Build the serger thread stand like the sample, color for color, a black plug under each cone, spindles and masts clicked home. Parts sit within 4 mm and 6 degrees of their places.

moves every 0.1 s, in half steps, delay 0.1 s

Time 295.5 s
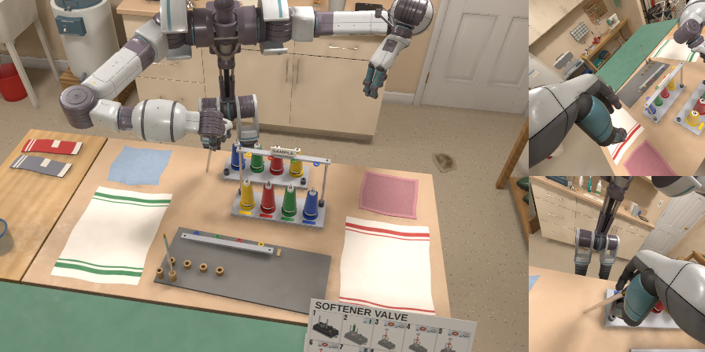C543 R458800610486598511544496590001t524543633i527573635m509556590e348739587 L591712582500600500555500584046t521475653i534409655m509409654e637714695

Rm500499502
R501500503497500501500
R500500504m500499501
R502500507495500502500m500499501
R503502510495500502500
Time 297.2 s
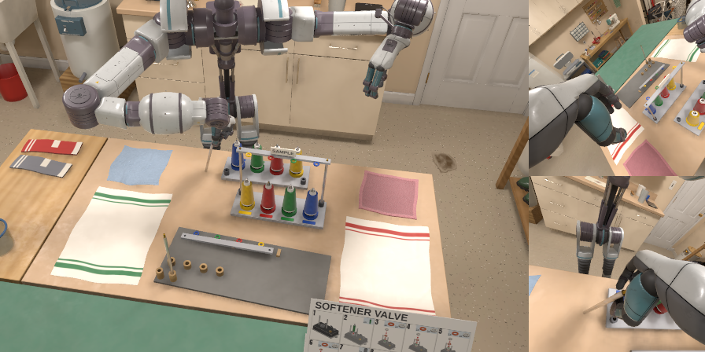C543 R459800616480598499544510589001t524543633i527574635m509554593e351737585 L591712582500600500555500584046t521475653i534409655m509409654e637714695

hold
R499500502
R499500504497500501500
R498500506496500500500
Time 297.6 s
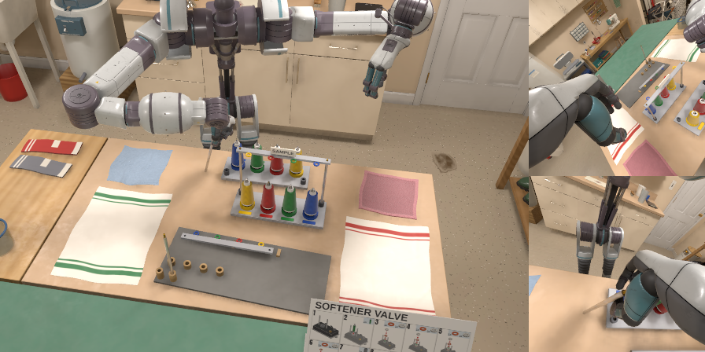C543 R459800616480598499544510589001t524543633i527574635m509554593e351737585 L591712582500600500555500584046t521475653i534409655m509409654e637714695

R499500508494500498500
R497500512493500497500
R497500512493500497500
R496500511493500497500
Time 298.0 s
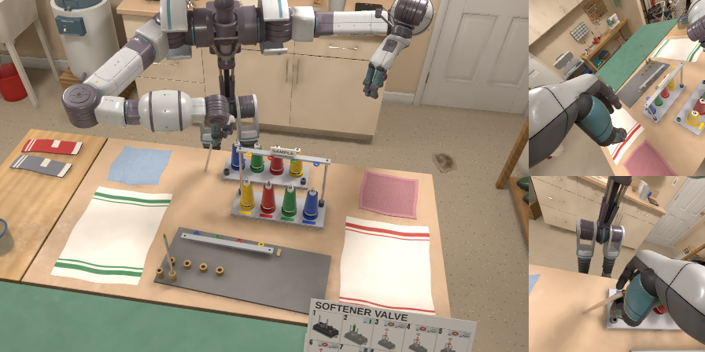C543 R459800618481598494544514589001t524543633i527574635m509554593e350736585 L591712582500600500555500584046t521475653i534409655m509409654e637714695

R496500511493500497500e495486502
R496500511494500500500e497488501
R499500508494500500500e497494501
R499500508496500499500e497502501
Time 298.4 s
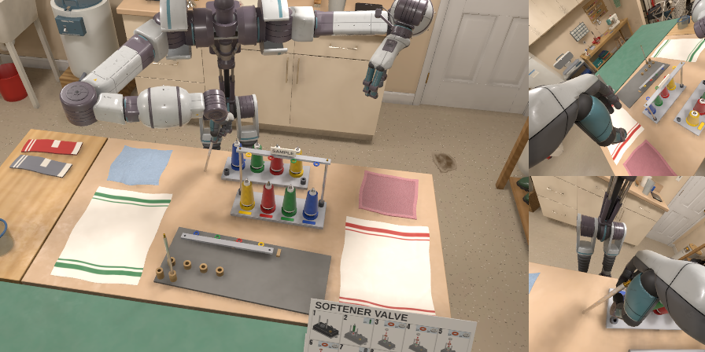C543 R458800619483598489545518588001t524543633i527574635m509554593e350734586 L591712582500600500555500584046t521475653i534409655m509409654e637714695

R498500506496500499500
hold
hold
hold
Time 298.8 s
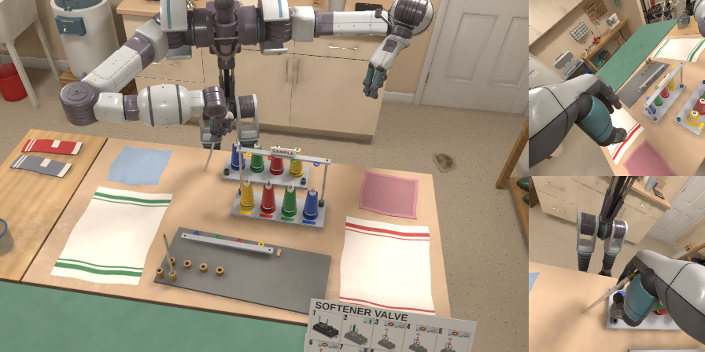C543 R458800620483598486545520587001t524543633i527574635m509554593e349735586 L591712582500600500555500584046t521475653i534409655m509409654e637714695

hold
hold
R501500496502500501500
R501500492504500500500
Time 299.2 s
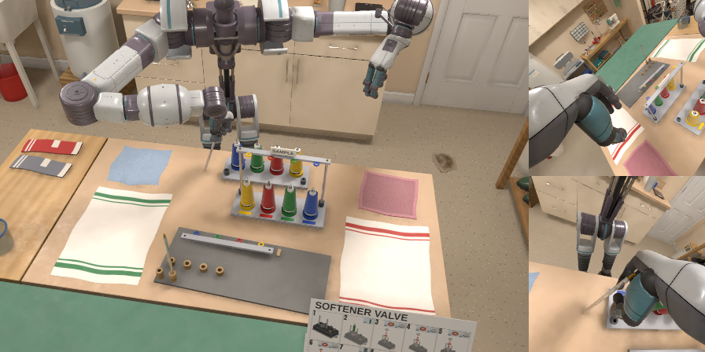C543 R458800620483598487545519587001t524543633i527574635m509554593e349735586 L591712582500600500555500584046t521475653i534409655m509409654e637714695

R501498487509500499500
R500498483511500500500
R500498478514500501500
R499498476515500500500
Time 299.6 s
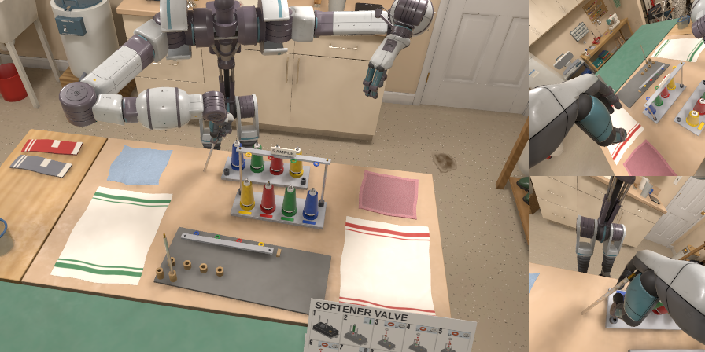C543 R458800618483598493545514588001t524543633i527574635m509554593e349735586 L591712582500600500555500584046t521475653i534409655m509409654e637714695

R498498473517500500500
R497498475516500498500
R494498476515500495500
R492498477513500494500
